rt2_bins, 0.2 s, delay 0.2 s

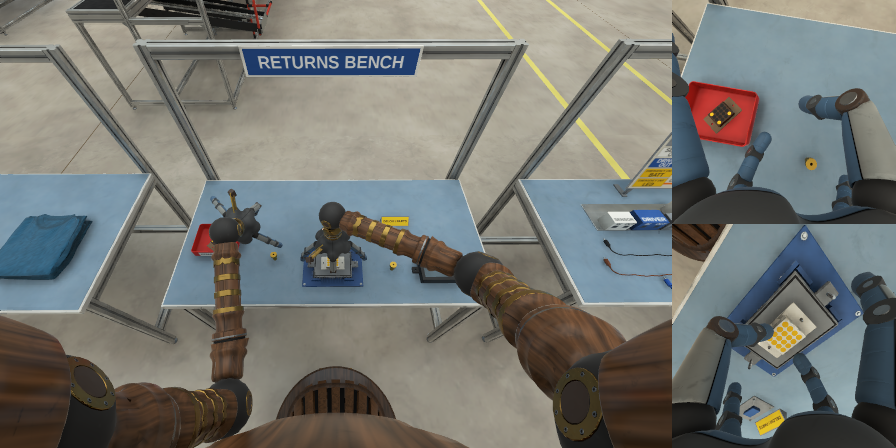R 591 9 82, 1 0 -100, 100 1 1, 46, tips 0 -33 178, 115 0 177, 0 32 178, -120 0 176. L 698 330 173, 64 9 -76, 65 -60 47, 61, tips 0 41 179, 146 0 157, 0 -40 179, -146 0 157. Base. Camera 109 1 1025, 56 0 -83, -1 -100 0

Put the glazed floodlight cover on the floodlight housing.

0 127 101 137 134 104 139 140 128 118 128 134 128 124 128 138 129 124 128 125 128 127 129 128 128 128 175 128 128 128 128 128 128 128 128 128 128 128 128 128 128 128
